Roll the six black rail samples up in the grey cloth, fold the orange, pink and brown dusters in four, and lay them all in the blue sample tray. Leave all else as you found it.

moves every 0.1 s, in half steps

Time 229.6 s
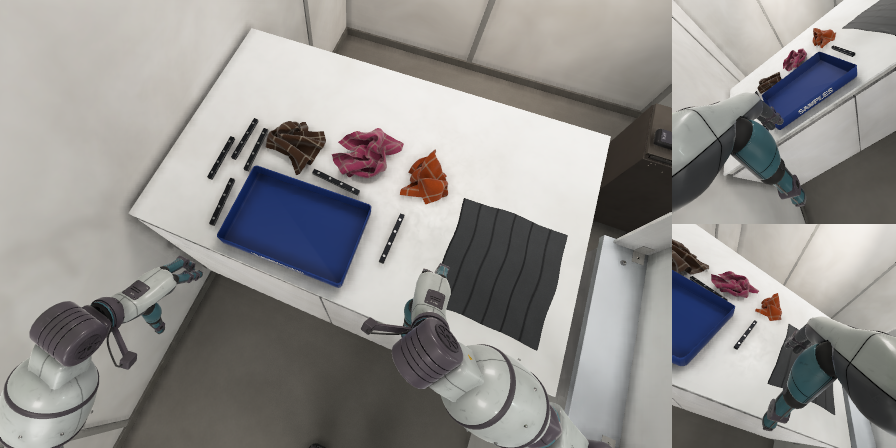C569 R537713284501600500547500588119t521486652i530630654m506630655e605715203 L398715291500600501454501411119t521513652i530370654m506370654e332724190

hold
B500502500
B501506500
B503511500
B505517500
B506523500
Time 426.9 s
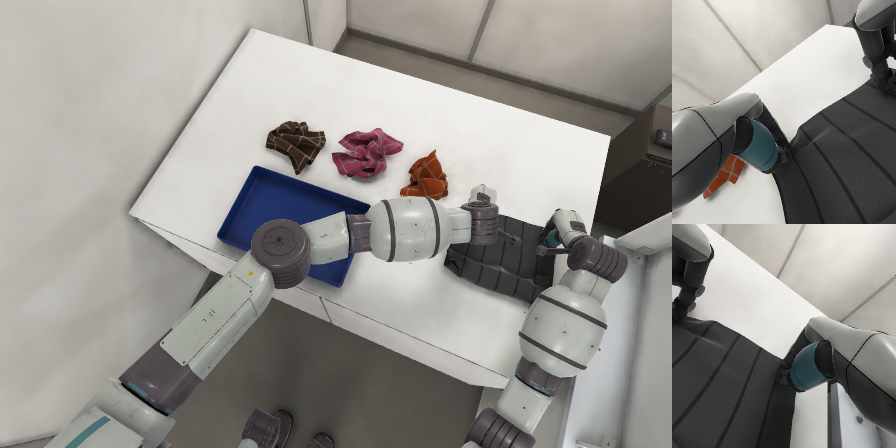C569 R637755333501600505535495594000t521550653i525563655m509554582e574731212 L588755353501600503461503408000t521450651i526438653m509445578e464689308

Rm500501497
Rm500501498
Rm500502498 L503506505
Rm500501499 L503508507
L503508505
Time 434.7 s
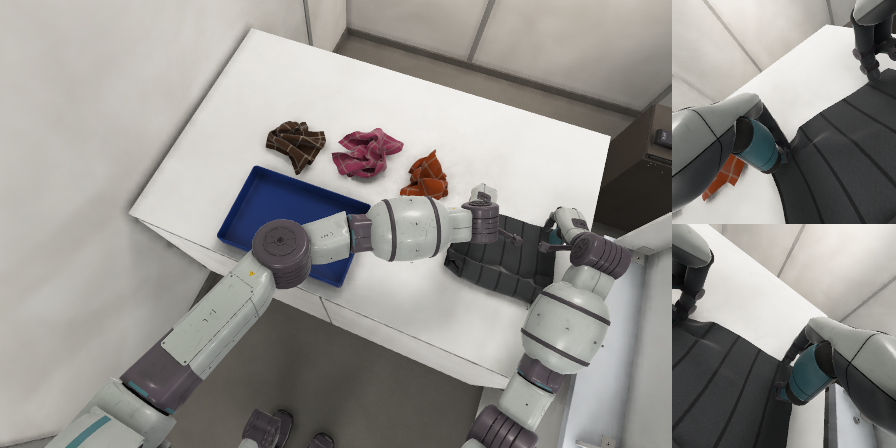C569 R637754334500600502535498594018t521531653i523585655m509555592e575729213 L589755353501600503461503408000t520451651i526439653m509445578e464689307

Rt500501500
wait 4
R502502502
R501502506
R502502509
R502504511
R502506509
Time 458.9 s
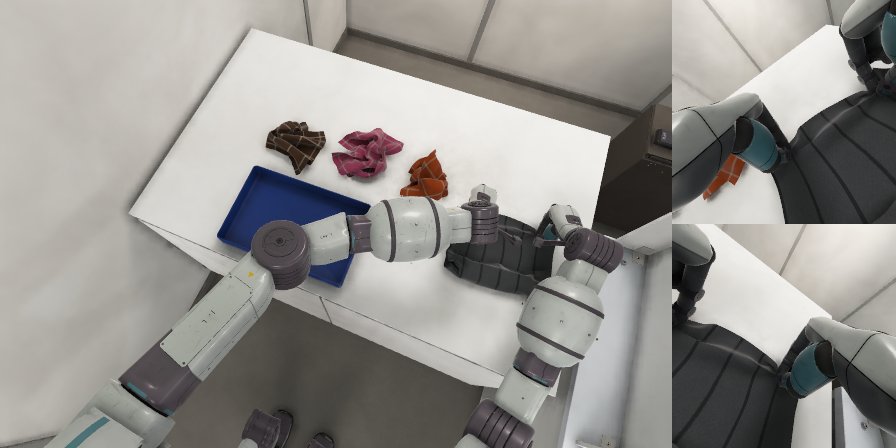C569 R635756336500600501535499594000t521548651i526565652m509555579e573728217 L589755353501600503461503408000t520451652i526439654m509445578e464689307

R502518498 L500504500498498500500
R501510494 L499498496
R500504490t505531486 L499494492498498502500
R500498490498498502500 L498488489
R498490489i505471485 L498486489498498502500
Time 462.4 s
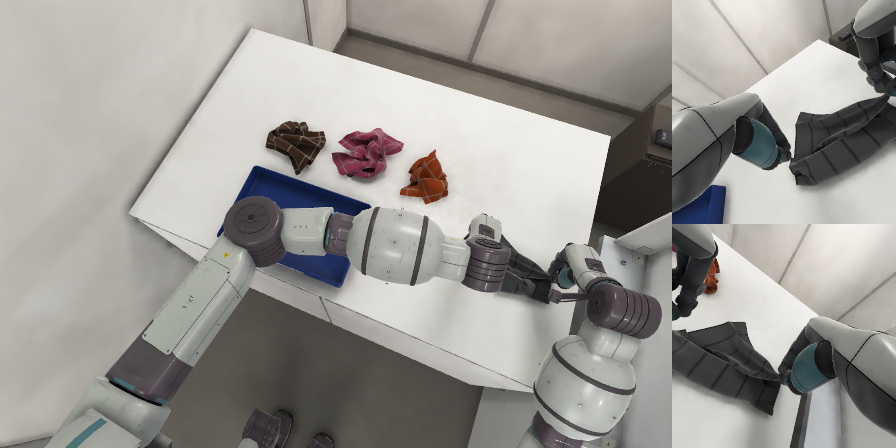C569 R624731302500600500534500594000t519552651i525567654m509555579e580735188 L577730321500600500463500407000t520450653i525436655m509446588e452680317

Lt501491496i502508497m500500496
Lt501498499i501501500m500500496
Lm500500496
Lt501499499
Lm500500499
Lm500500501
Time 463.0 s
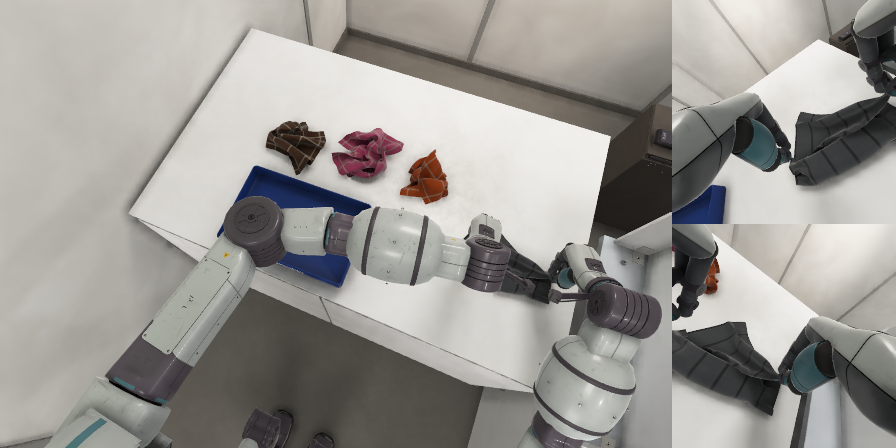C569 R624731302500600500534500594000t519552651i525567654m509555579e580735188 L577730321500600500463500407000t520451652i526435655m509446583e452680317

Lm500500502
hold
hold
Lt500497499m500500501
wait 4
Lt501497500i500502499
hold
hold
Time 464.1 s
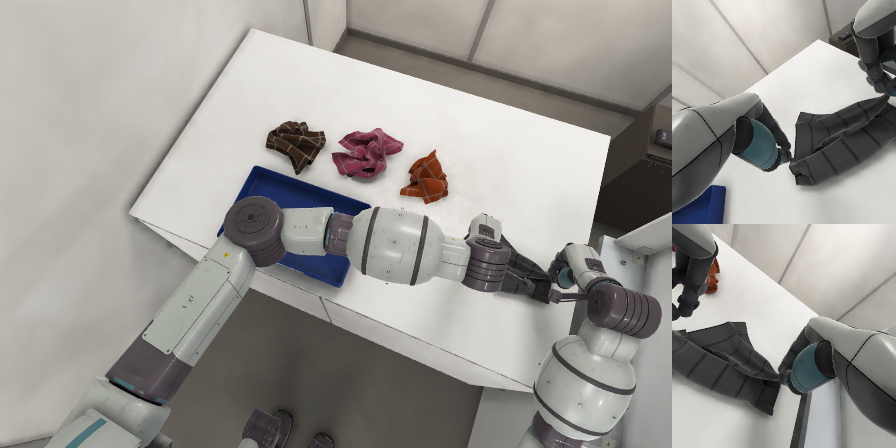C569 R624731302500600500534500594000t519552651i525567654m509555579e580735188 L577730321500600500463500407000t520451653i526435655m509446585e452680317

Lt501497499
Lt501497499
hold
hold
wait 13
Li501502499
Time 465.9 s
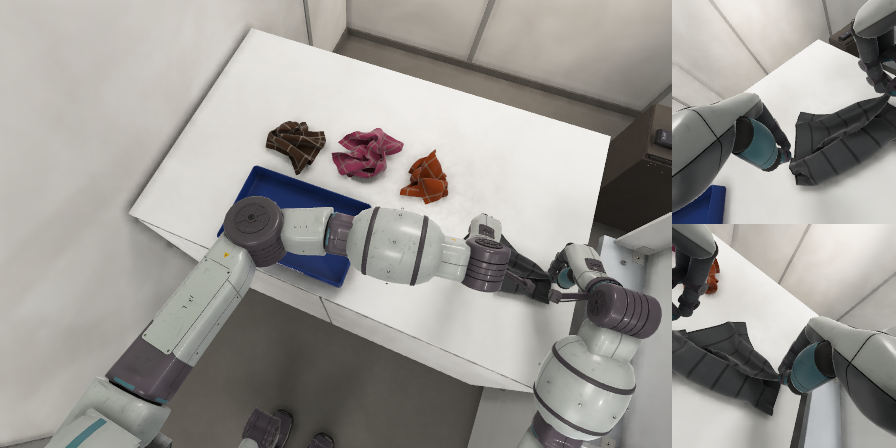C569 R624731302500600500534500594000t519552651i525567654m509555579e580735188 L577730321500600500463500407000t520451652i526434655m509446585e452680317

Lt501498499
hold
hold
Li500502500
hold
hold
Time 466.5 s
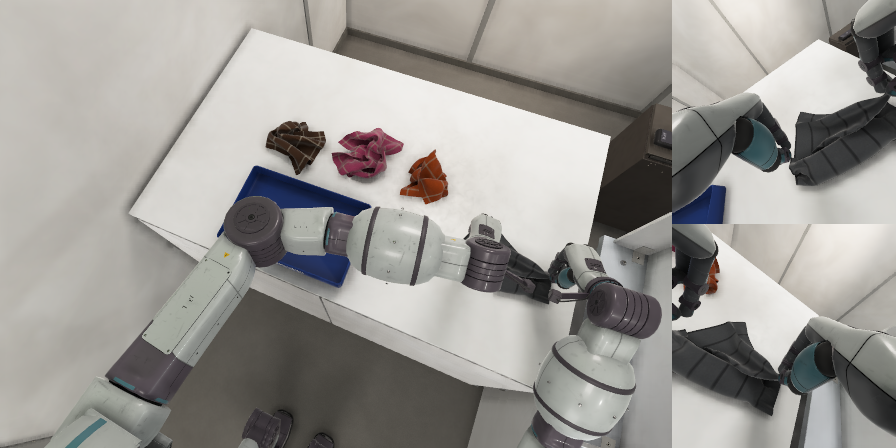C569 R624731302500600500534500594000t519552651i525567654m509555579e580735188 L577730321500600500463500407000t521450652i527434655m509446585e452680317

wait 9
Li500503499
Lt501497500
hold
Li500502499
hold
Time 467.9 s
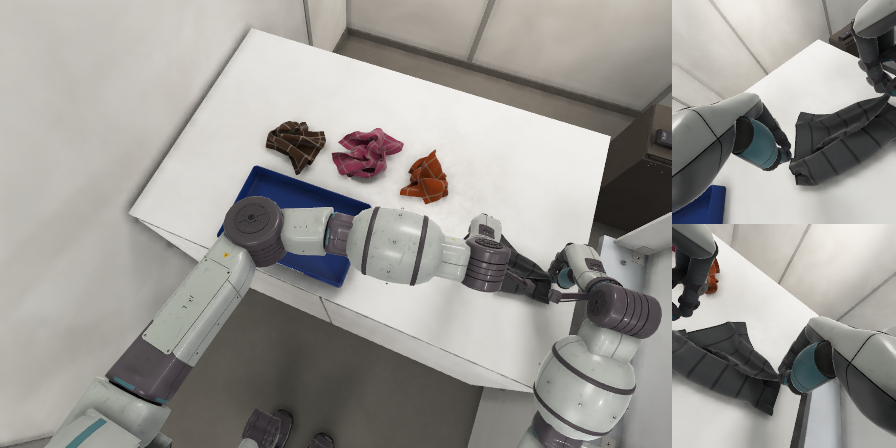C569 R624731302500600500534500594000t519552651i525567654m509555579e580735188 L577730321500600500463500407000t521450653i526434655m509446585e452680317

hold
hold
hold
Lt500498499
hold
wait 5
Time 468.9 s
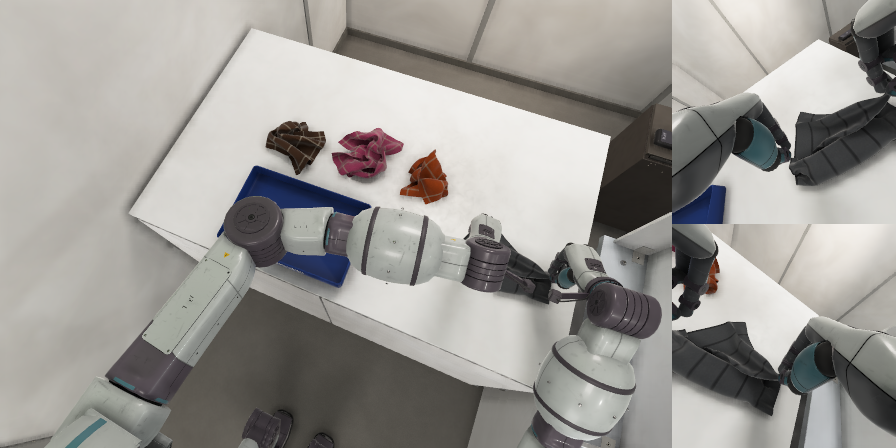C569 R624731302500600500534500594000t519552651i525567654m509555579e580735188 L577730321500600500463500407000t520450652i526434655m509446585e452680317

hold
hold
hold
hold
hold
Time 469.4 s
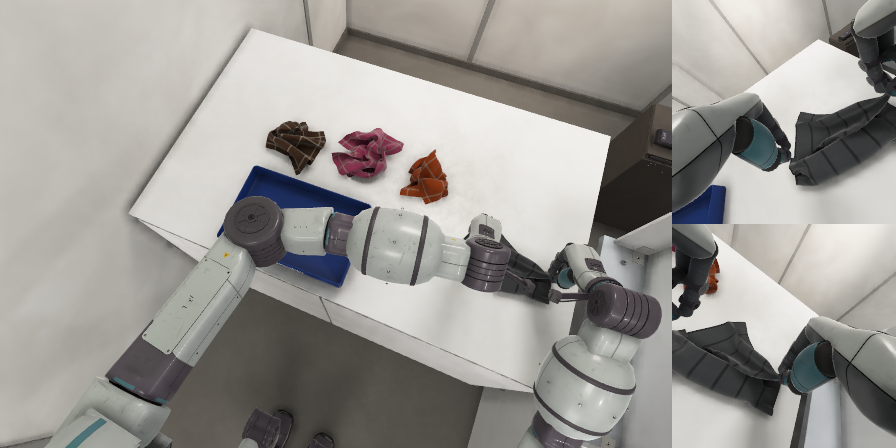C569 R624731302500600500534500594000t519552651i525567654m509555579e580735188 L577730321500600500463500407000t520450652i526434655m509446585e452680317

hold
hold
hold
hold
hold
hold
Li500502499
Lt501498499
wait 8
L507504507500508500500t501499500
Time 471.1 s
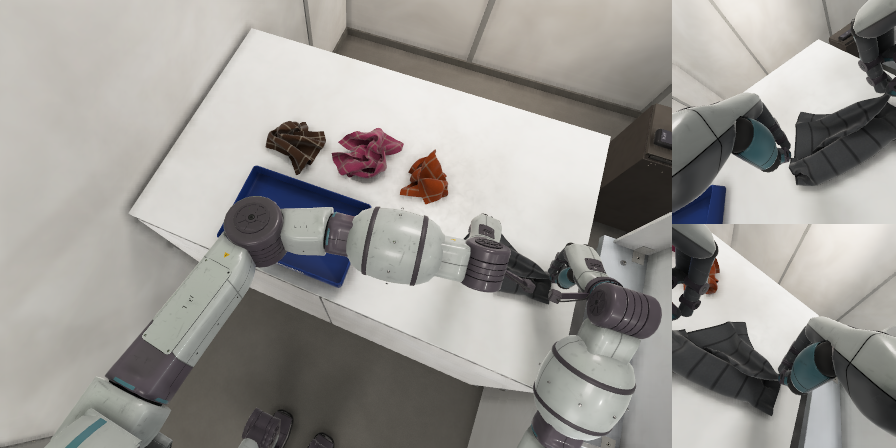C569 R624731302500600500534500594000t519552651i525567654m509555579e580735188 L577730321500600500463500407000t520450652i526434655m509446585e452680317

L513508517500516500500t501504501i500497501m500500502
L522514526500524500500t500515501i498486502m500500505
L529516532500532500500t500522501i497477501m500500507
L532518536500536498500t500519500i497480499m500500506
L532518538500536498500i498489499
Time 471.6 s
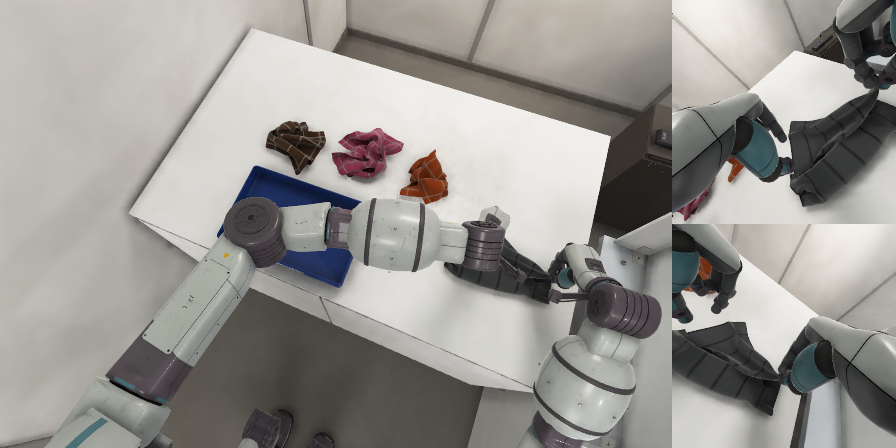C569 R624731302500600500534500594000t519552651i525567654m509555579e580735188 L583734328499600500441500420021t521471653i523413655m509446592e452682317

L532518538498536498500t500504500e498502500
L534518537498536498500
L534518537500536498500t500499500
L532522534500536498500i500501499
L533522532501534496500
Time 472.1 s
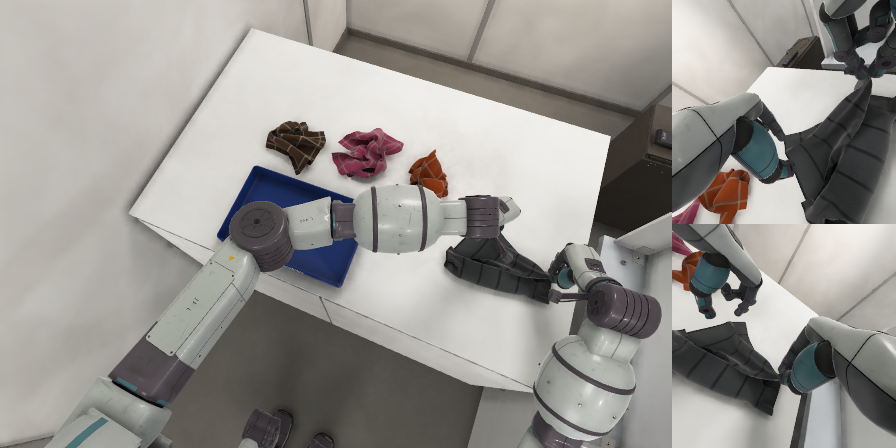C569 R624731302500600500534500594000t519552651i525567654m509555579e580735188 L591739337499600500419499442023t521472653i523412655m509446593e455683315

L530528526501528496500
L529532518501522496500
L528534513500520498500i500501500e526512480
L528534511500518498500e528500481
L524534513500516498500e528494483
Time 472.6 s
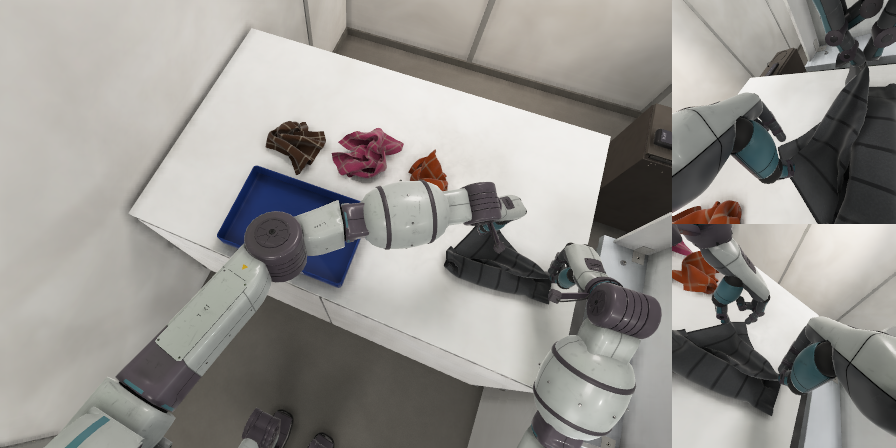C569 R624731302500600500534500594000t519552651i525567654m509555579e580735188 L598746341500600500410500457022t521472653i523413655m509446593e461686310

L517528507500510498500e519498487
L509522506500506498500e510506492
L504518501e503510494
L502512500
L500506500
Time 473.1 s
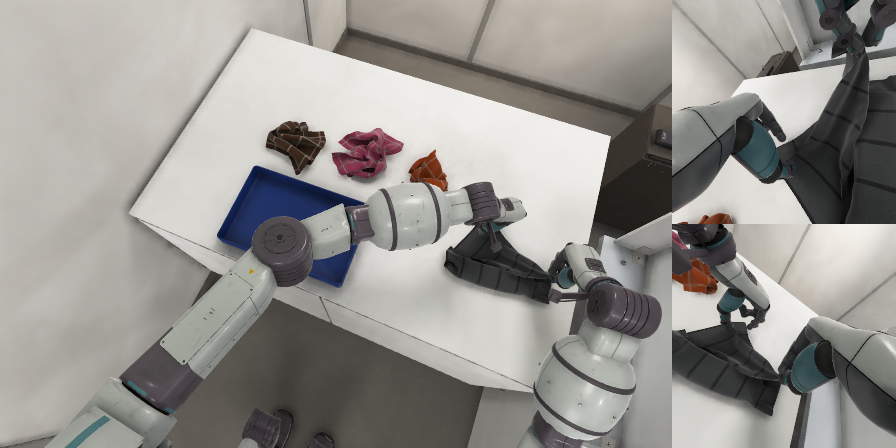C569 R624731302500600500534500594000t519552651i525567654m509555579e580735188 L601752342501600500407501462022t521472653i523413655m509446593e465686308

hold
hold
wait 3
L498498500
L498496498
hold
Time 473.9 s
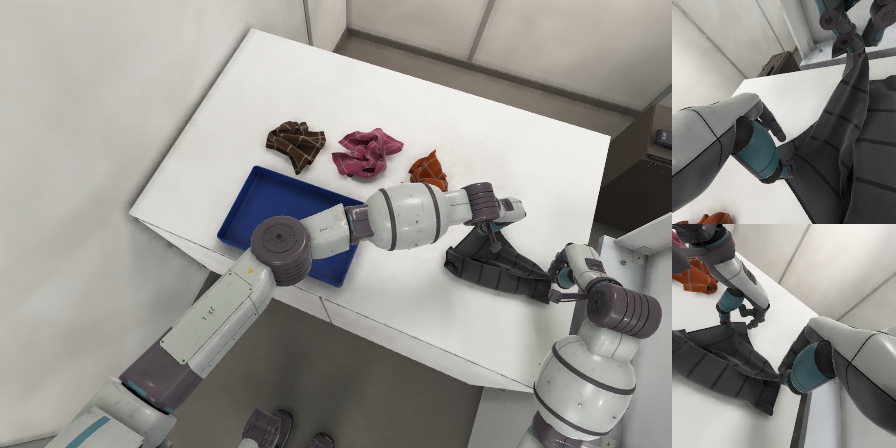C569 R624731302500600500534500594000t519552651i525567654m509555579e580736188 L600752342501600500407501462022t521472653i523413655m509446593e464686308

hold
L500500500
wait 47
L500504500
L500506500
L500510500
L500512500
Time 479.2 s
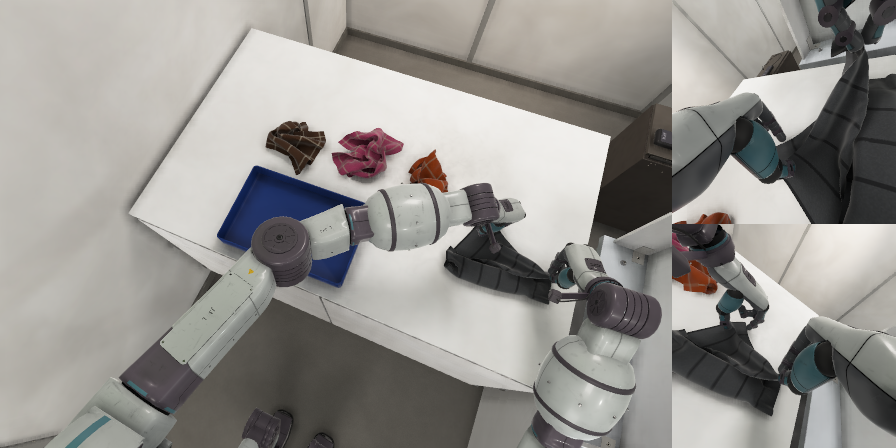C569 R624731302500600500534500594000t519552651i525567654m509555579e580736188 L600753342501600500407501462022t521472653i523413655m509446593e464687308

L498516500
L498516500
L498516500
L500514500
L500514500t501500500
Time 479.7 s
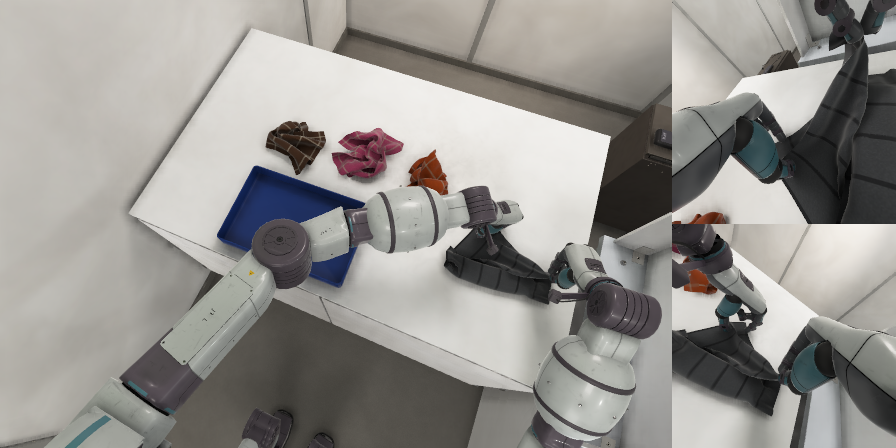C569 R623731302500600501534500594000t519552651i525567654m509555579e580735188 L600755342501600501407502462022t521472653i523413654m509446593e464689307

L500518500t501495499i500505499m500500498
Lt501490498i501510498m500501496
Lt502487498i502513498
Lt502487498m500500496
Lt501491499i500504499m500500496
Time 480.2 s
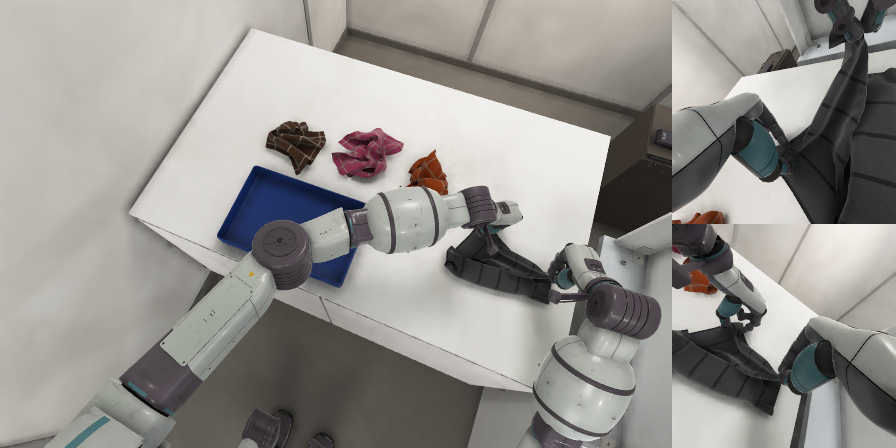C569 R623731302500600501534500594000t519552651i525567654m509555579e580736188 L600756342500600500407501462008t522464651i524425652m509446588e465689307

Lt501496500i500499500m500500496
Lt500500501i499497501m500500496
Lt500501501i499495502m500500496
Lt500502501m500499497
Lt501499501i500499501m500499500
Lt502487497i502510497m500499502
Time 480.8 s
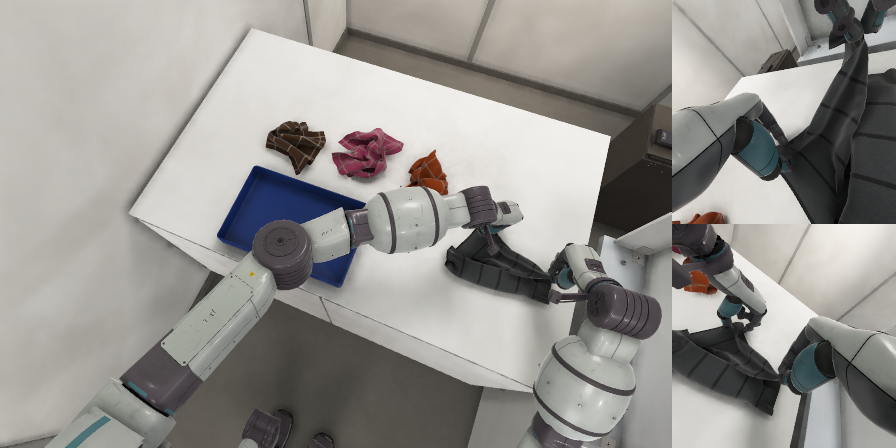C569 R623731302500600501534500594000t519552651i525567654m509555579e580736188 L600755342501600500407501462008t521463652i524424653m509446582e465689307

Lt503474492i504523492m500499501
Lt504466487i505529487m500499498
Lt503473489i504521490m500500497
Li503521490m500500497
Lt503473489i503522490m500500497
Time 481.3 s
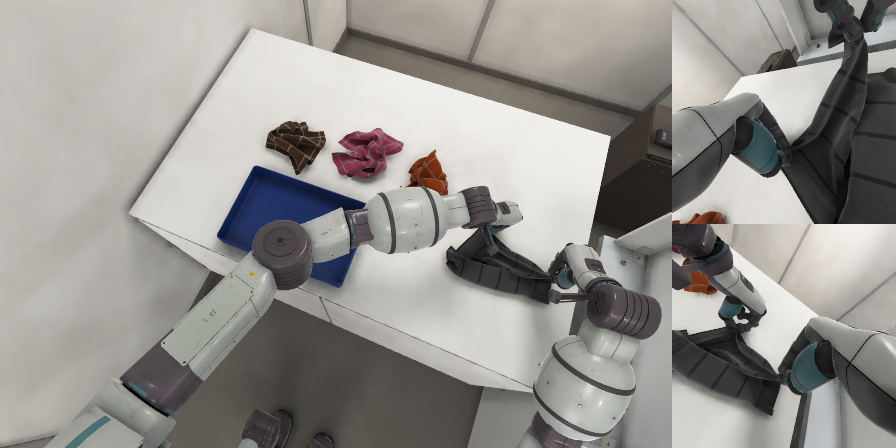C569 R623731302500600501534500594000t519552651i525567654m509555579e580736188 L600756342501600500407501462000t522453650i526434651m509445581e465689307

Lt503472488i504524489m500499498
Lt503472488i503525488
Lt503471487i503526487
Lt504470487i504526487
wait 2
Lt504469487
Li505527487
hold
Lt504468486i505528486
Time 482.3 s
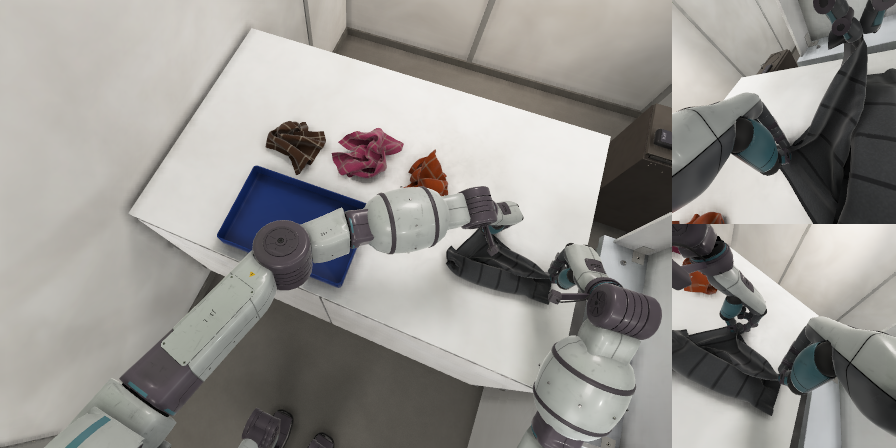C569 R623731302500600501534499594000t519552651i525567654m509555579e580736188 L600756341501600500407501462000t521453651i525435652m509444579e465689307

hold
Li506528485
Lt505467485
hold
Li506529485
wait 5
L497510504500498500500
L495506503
L493498503500496500500
L491488502502494500500
L492480501502494500500t505466485
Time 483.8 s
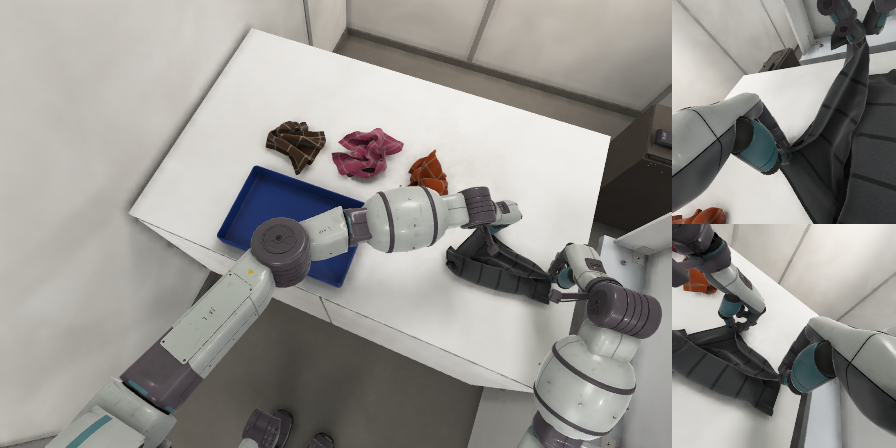C569 R624731302500600500534500594000t519552651i525567654m509555579e580736188 L599755342501600500409501459000t521453652i525435653m509444579e463689308

L492476497500494500500
L492478499500494500500
L494480501500494500500i506530484e490482510
L496484501500496500500
L496488499500496500500
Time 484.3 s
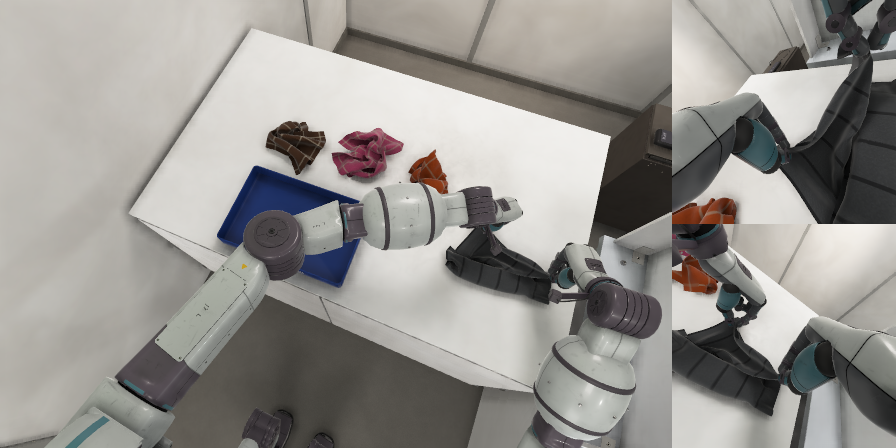C569 R624731302500600500534500594000t519552651i525567654m509555579e580735188 L597749342501600501411501455000t521453652i525434653m509444579e460685311

L498494498
hold
hold
hold
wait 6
L492494499500496500500
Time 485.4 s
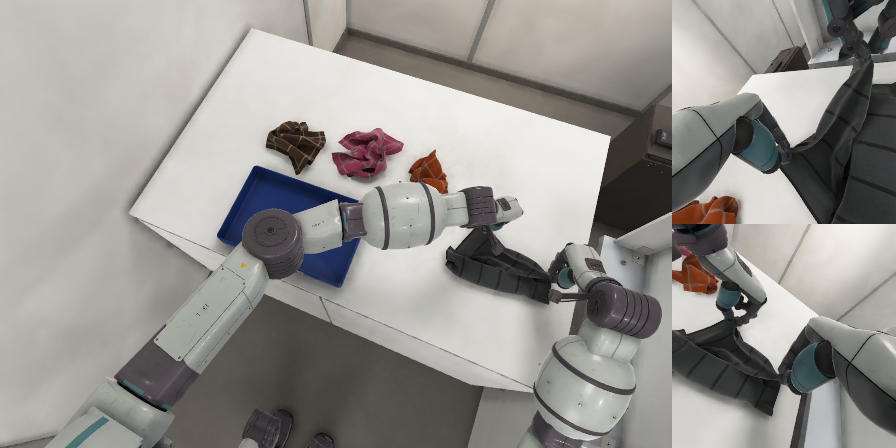C569 R624731302500600500534500594000t519552651i525567654m509555579e580736188 L597748342501600501411501454000t521453652i525434653m509444579e460684311

L487488495500490500500
L477480494500482500500
R500498502 L471476491498476502500
L468472488500474502500
R500500502 L468470488500474502500
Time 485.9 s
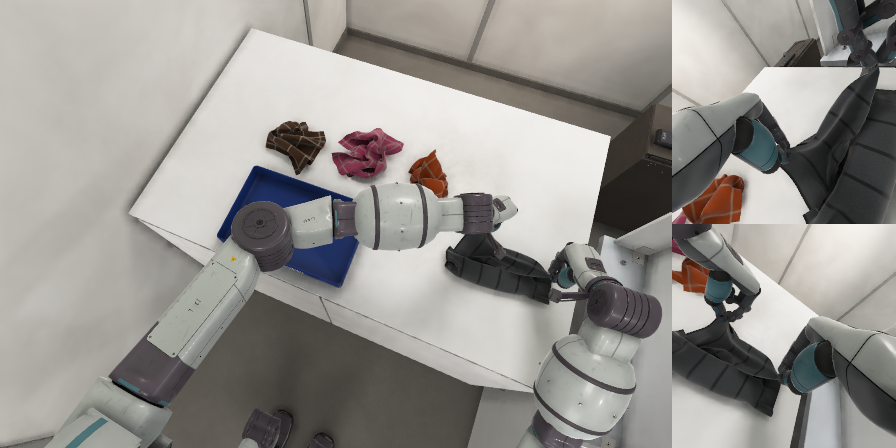C569 R624731302500600500534500594000t519552651i525567654m509555579e580735188 L591744340501600500420501441000t521453652i525434653m509444579e455682315

L470472488500476502500
R500500502 L470474486500476502500e481476513
L471476480500474502500
L472476475500474502500
L475478471500476502500
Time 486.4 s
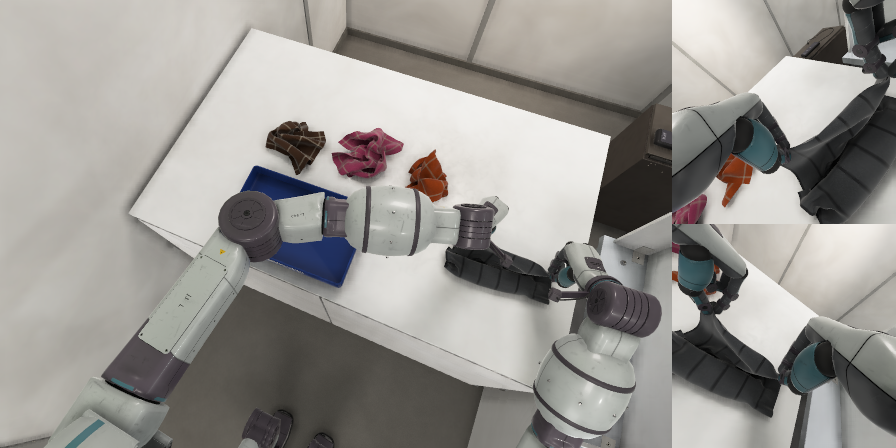C569 R624731303500600500534500594000t519552651i525567654m509555579e580735188 L584737335501600500435501424000t521453652i525434653m509444579e450677319

L477482469500478502500
R500500498 L480484466500478502500
L480484464500476502500
R498500498 L480484464500476502500e504486499
R498502498 L480486464500478502500
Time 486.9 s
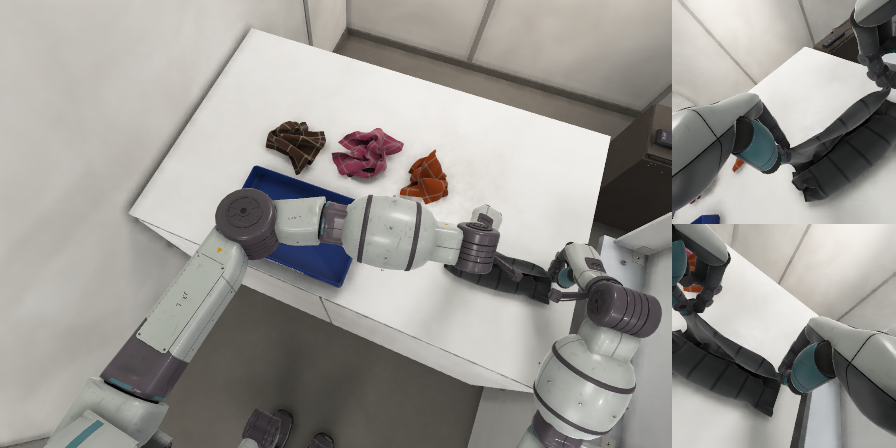C569 R623731302500600500534500594000t519552651i525567654m509555579e580735188 L578732327501600500452501412000t520452652i526435653m509444579e449676319

R498504491 L480490464500482502500
R496506487 L482494464500484502500
R493508480 L484502465500488502500
R492508476 L486506465500492502500
R491510472498498500500 L488510467500494502500
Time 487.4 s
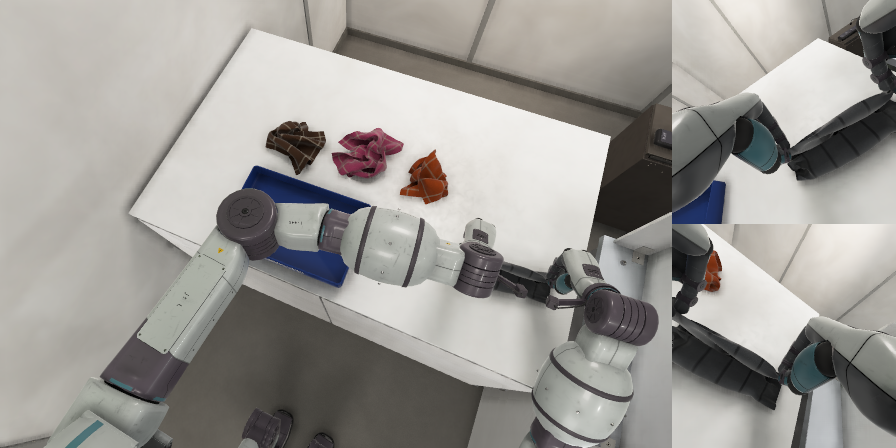C569 R622732298500600501534499594000t519552651i525567654m509555579e579737184 L573732318501600500463501407000t520452652i526435653m509444579e450676319

R491512472 L488512467e502502498
R493514474 L487516469500496502500
R493518474 L489518470
R492518476 L491520474
R492520478 L492520476
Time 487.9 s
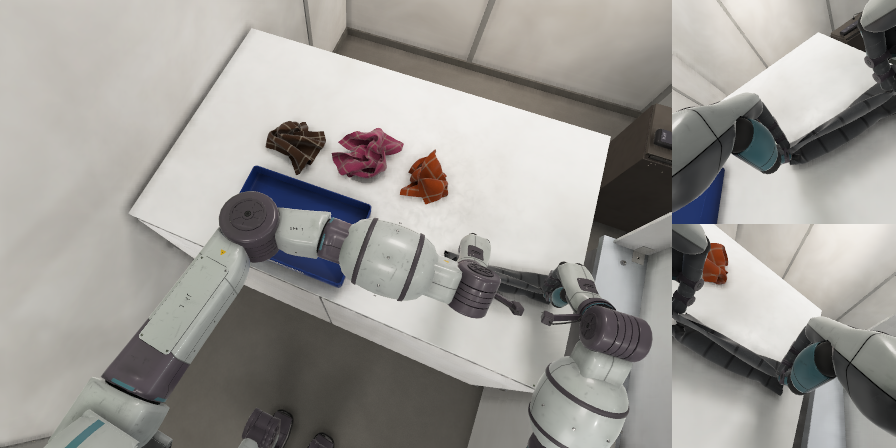C569 R620736292500600500533500595000t519552651i525567654m509555579e578740177 L571735310500600500466500406000t520452652i526435653m509444579e450678319

R493520480 L491520480500498502500
R495524483500498502500 L493522482
R495524483 L495524483
R495524483 L495524485
R496518487 L496520487e498506500
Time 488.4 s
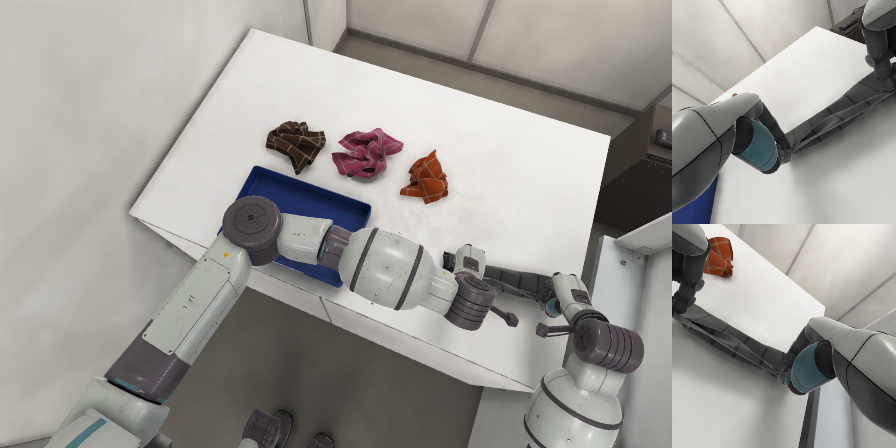C569 R618742287500600500532500595000t519552651i525567654m509555579e576743171 L569741306499600500466500406000t520452652i526435653m509444579e450682318

R498514491 L496512491
R499506496 L499506494
hold
hold
hold
hold
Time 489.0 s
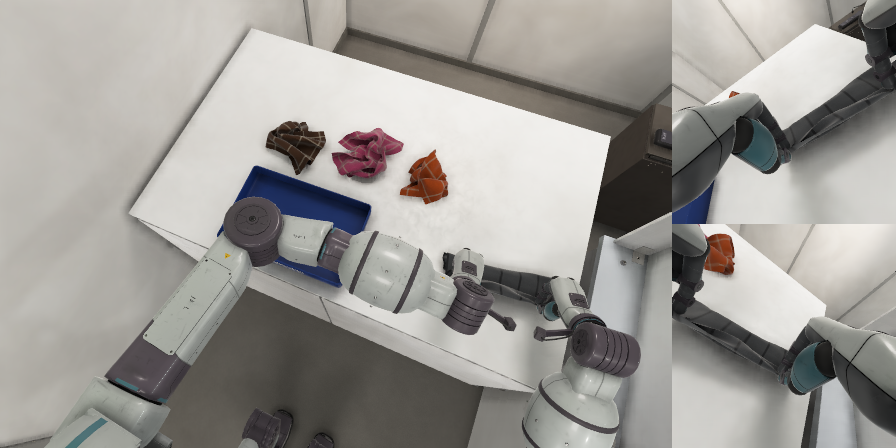C569 R618743286499600500532500595000t519552651i525567654m509555579e576744169 L569743304499600500466500406000t520452652i526435653m509444579e451682318

hold
hold
R500498498
L500500500500500498500
hold
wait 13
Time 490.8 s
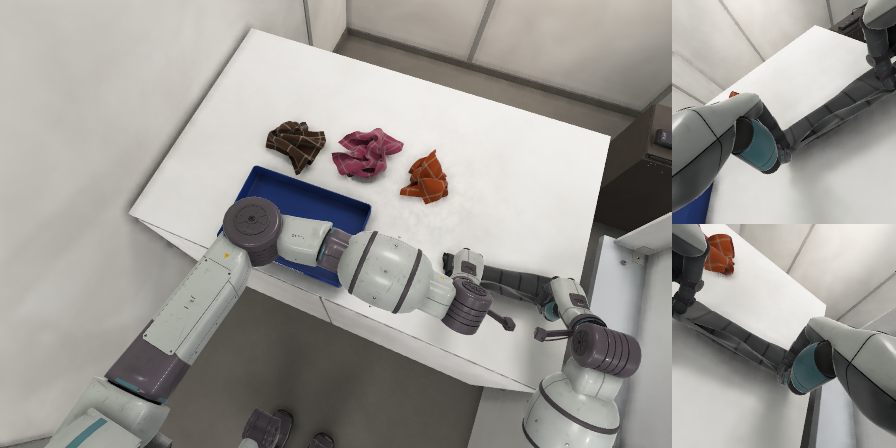C569 R618743286499600500532500595000t519552651i525567654m509555579e576744169 L569743304500600500466500406000t520452652i526435653m509444579e450682318

hold
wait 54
R498504498 L498502498
R497508495 L499506496
R497512493 L497512493
R498514491 L496514491
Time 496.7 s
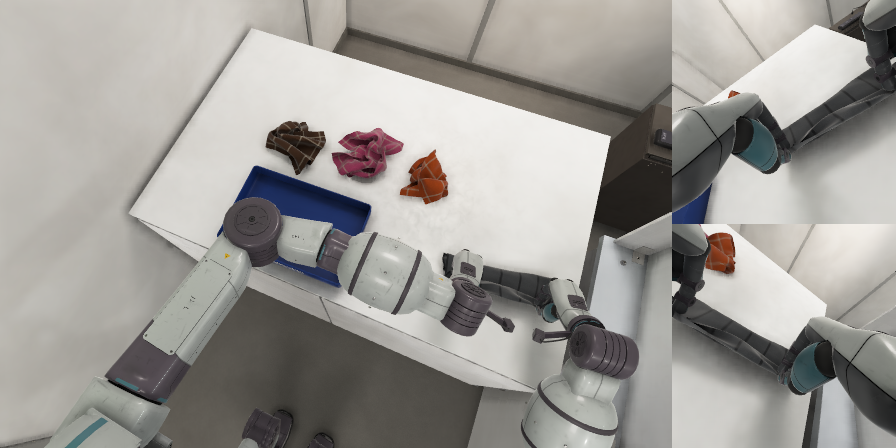C569 R618744285500600500532500595000t519552651i525567654m509555579e575744168 L568744304500600500466500406000t520452652i526435653m509444579e450683318

R496514489 L496516489
R496514489 L496516489
R498516489 L498516489
R499520492 L498518491
R499518496 L499518494
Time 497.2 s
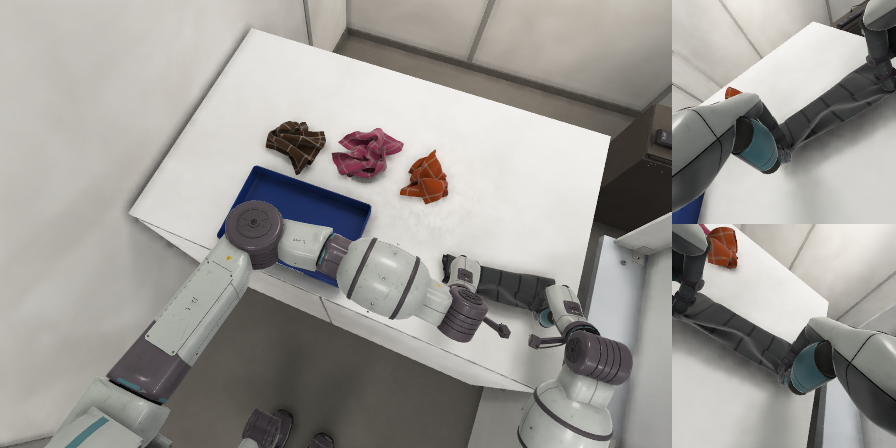C569 R617749282500600500532500595000t519552651i525567654m509555579e573746164 L567748301500600500466500406000t520452652i526435653m509444579e450686317

R498520498 L498520498e502504498
R500520500 L500518500
R500520500 L500518502
R500514502 L500516500
R500510502 L500512502
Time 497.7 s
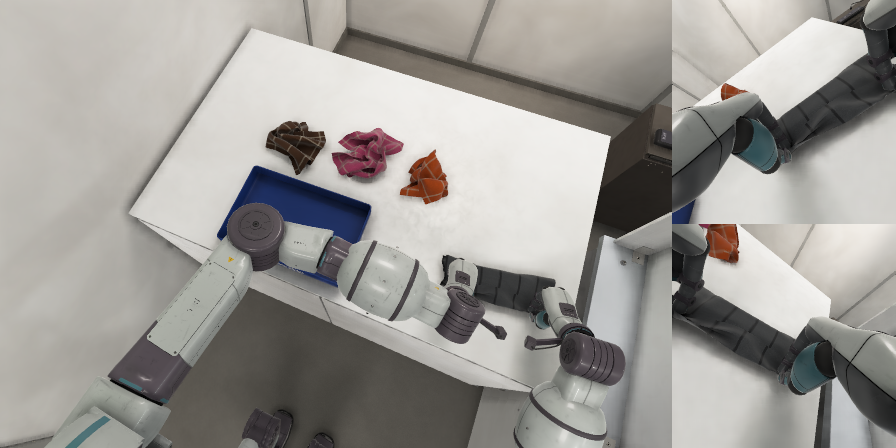C569 R617753282499600500532501595000t519552651i525567654m509555579e572748163 L567753301500600500466500406000t520452652i526435653m509444579e450688317

R500506500 L500506500
R500502500
R500500500
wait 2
R498500498t507532485i507467483 L498500498i506530485
R499500494t505520491i504478489m500500502 L497500495t504477491i503519491m500501503
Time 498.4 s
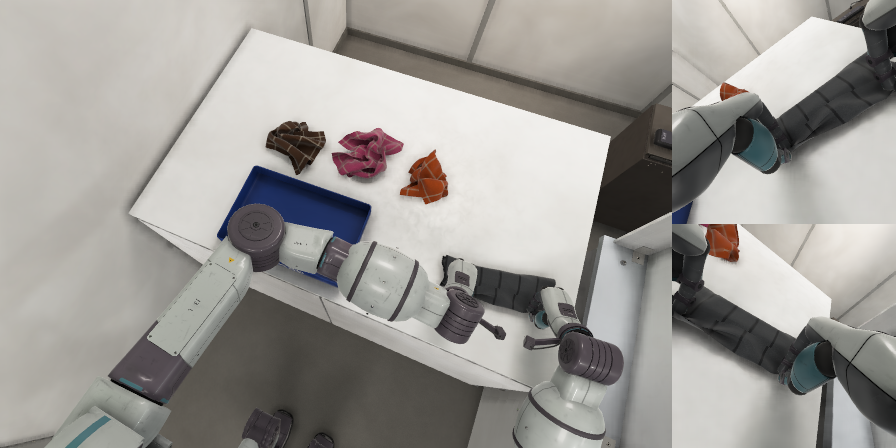C569 R617754282499600500532500595000t519552651i525567654m509555579e572748163 L567754301500600500466500406000t520452652i526435653m509444579e450688316

R498500491t503498499i500499497m500499505 L497500493t503498498i500499499m500500507
R497500493t502483502i498515501m500499511 L497500493t502513501i498484502m500502511
R497502493t502480502i497517501m500501509 L498500491t502516501i498481502m500501506
R499502494t502480502i497518502m500500508 L497500493t500516502i497482502m500500503
R499500494t501492501i499507501 L499500494t500507501i499493500m499500503
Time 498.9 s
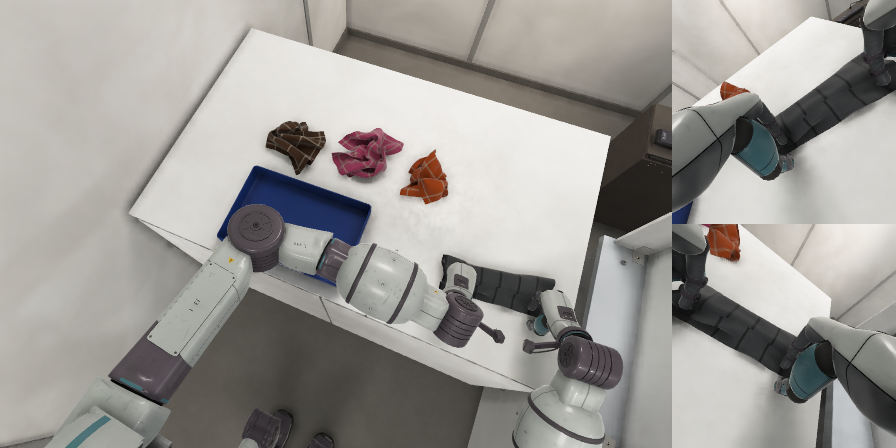C569 R616754281500600500532500595015t521534653i523583655m509555590e571748161 L567754299500600500466500406015t522466653i523417655m509446588e450689316

R497500493t500499500i500501500m500500502 L499500494t500501500i500499500
R497500493m500500502 L497502493t500499500m500500503
R497500493 L497502493i500501500m500500502
R499498494i500499500 L497500493
R499500494 L499500492
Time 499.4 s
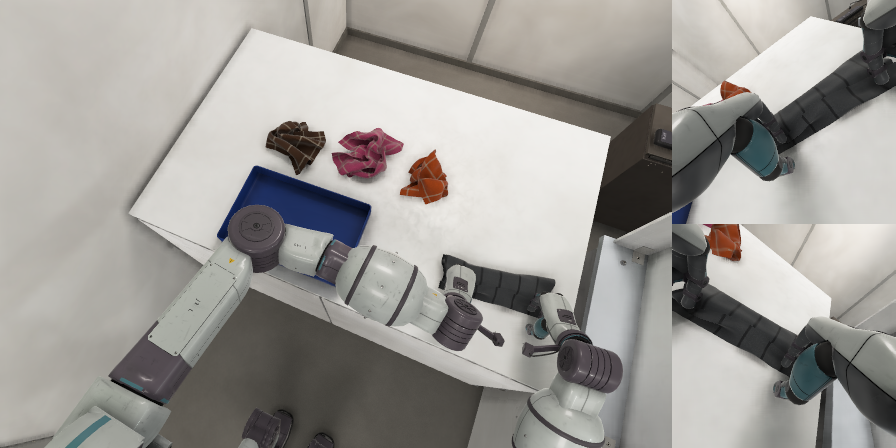C569 R615754279500600500532500595016t521533653i523584655m509554593e571748159 L566754298500600500466500406016t522468653i523416655m509446592e450689316

R499500492 L497500493
R497502493 L497500493
R499500496
L500500498
hold
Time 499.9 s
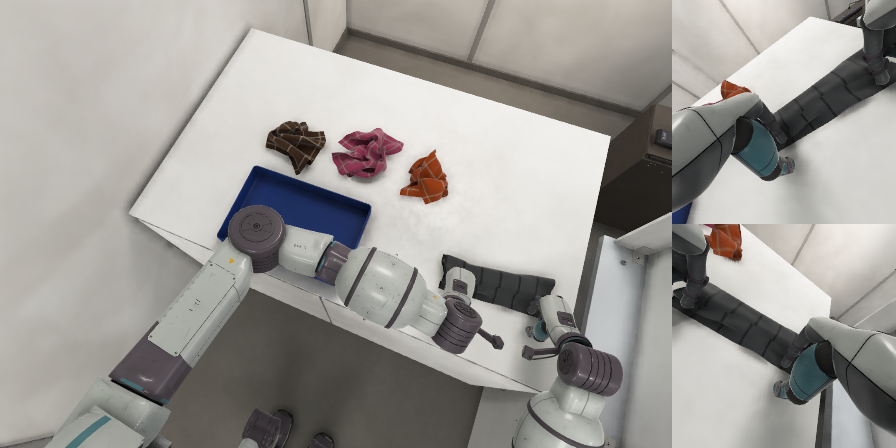C569 R615754278500600500532500595016t521533653i523583655m509554593e571749158 L566754296500600500466500406016t522467653i523416655m508446593e450690316

hold
hold
R498494498 L500494498500502500500
R498486498500498498500 L500486498e499486504
R498474498500496498500 L501474496500504500500e501480504
R496468499500494500500 L505468497500506500500e501478504
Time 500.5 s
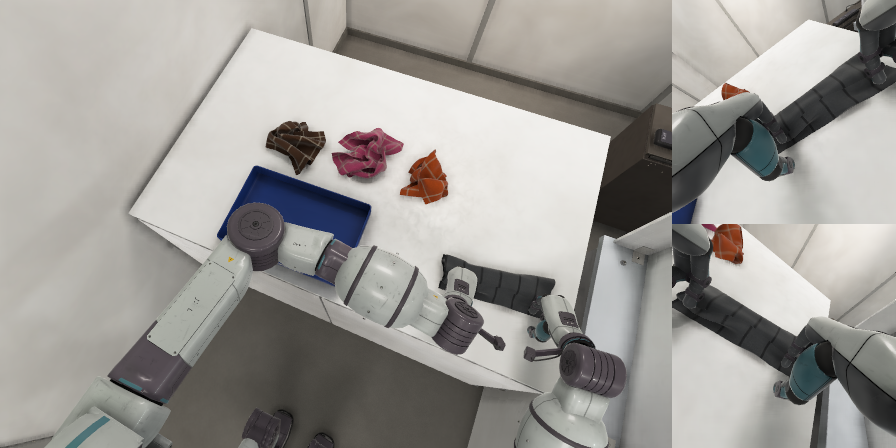C569 R615751277501600500530500595016t521533653i523583655m509554593e572748158 L566750295500600500464500407016t522467653i523416655m508446593e450687317

R492464513500488500500 L518464503500512500500
R485466528500480500500e516486534 L532466512500518500500
R483466539500474500500e518484546 L545468519498524500500
R481472545500472502500 L551470524498526500500
R489480549500478502500 L545478531500522500500
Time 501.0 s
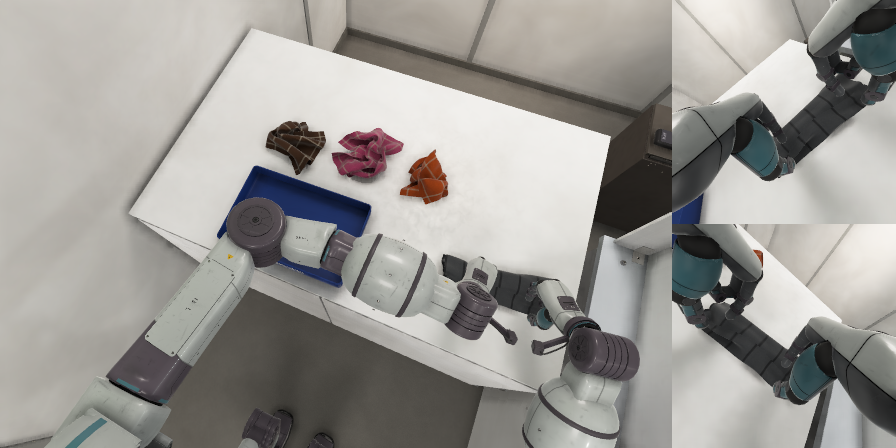C569 R612743284500600500514500599016t521533653i523583655m509554593e576743166 L574743299500600500450500413016t522467653i523416655m508446593e452682317

R497490548502484500500 L534492535500514498500
R505504540 L520506534500506498500e500498500
R507514530 L511514530e500500500
R505520515 L505520517
R501522504500500500500 L501522504
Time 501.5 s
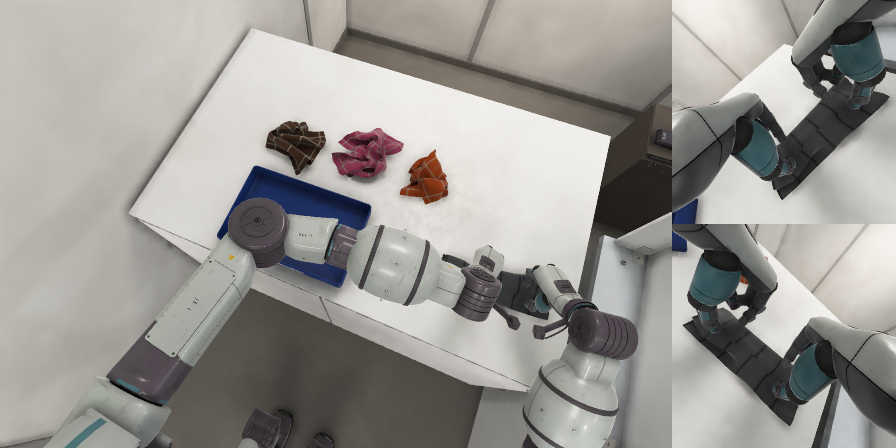C569 R612745293500600500506500600016t521533653i523583655m509554593e577742174 L580745306500600500445500417016t522467653i523416655m508446593e453681316

R500518498 L500518498
R500512498 L500512500
hold
hold
R500500500
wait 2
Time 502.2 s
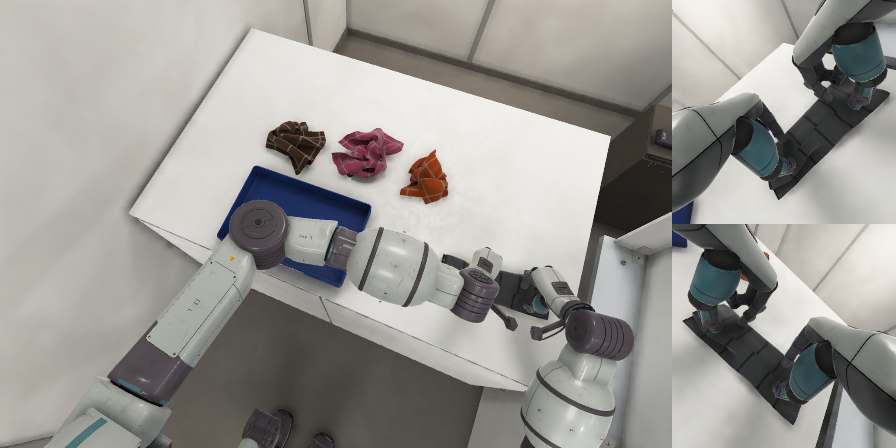C569 R612747293500600500506500600016t521533653i523583655m509554593e576743173 L580747306500600500445500417016t522467653i523416655m508446593e453683316

R498500498 L499500496
R497502493 L498502491
R496504487 L494504487
R495504483 L495504485
R495504481 L493504482
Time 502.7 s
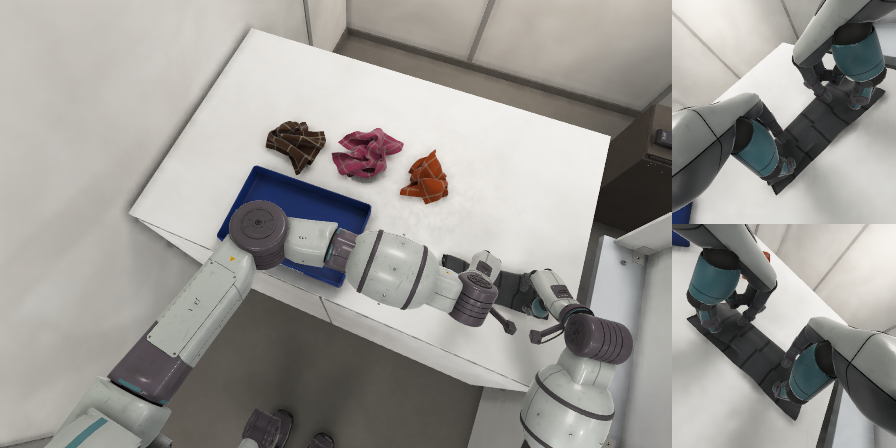C569 R611748291500600500506500600016t521533653i523583655m509554593e576743171 L579747303500600500445500417016t522467653i523416655m508446593e453684316

R495502483 L493502480
R495504483 L495504483
R493508484 L497508485e500500500
R495512485 L495512485
R496514487 L494514487
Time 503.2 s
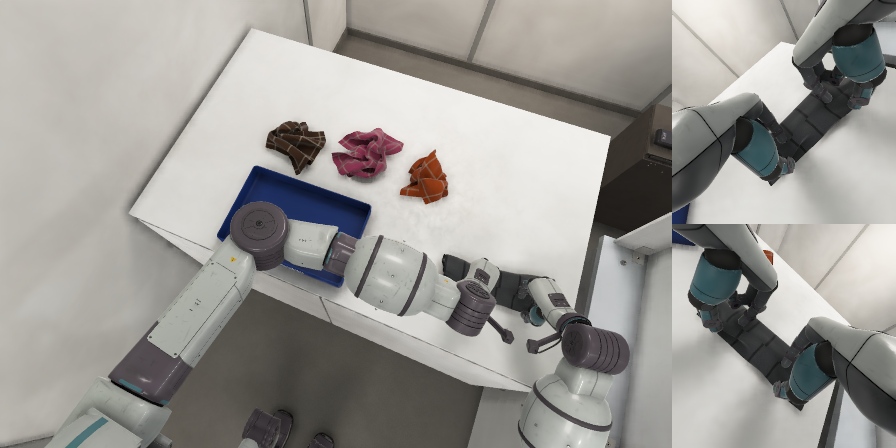C569 R610749287500600500506500600016t521533653i523583655m509554593e575745166 L577749299500600500445501417016t522467653i523416655m508446593e453684316

R496514487 L496516489i500501500
R496516489 L496520489
R498516491 L496520489
R498516491 L496520489
R496516489 L496516491
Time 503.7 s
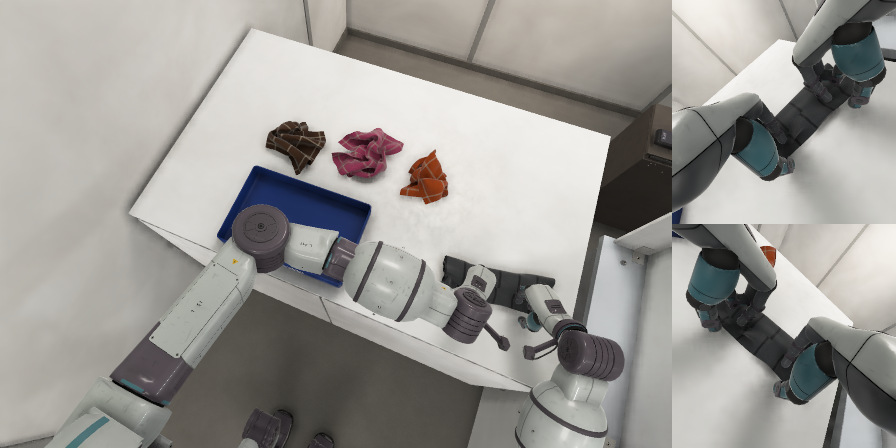C569 R609753284500600500506500600016t521533653i523583655m509554593e574746163 L576753296500600500445500417016t522467653i523417655m508446593e453687315

R494512487 L496512489
R495510485 L495508485
R495506483 L495506483e502500498
R495504483 L495504481e500498500
R493500482 L495502481e500498500
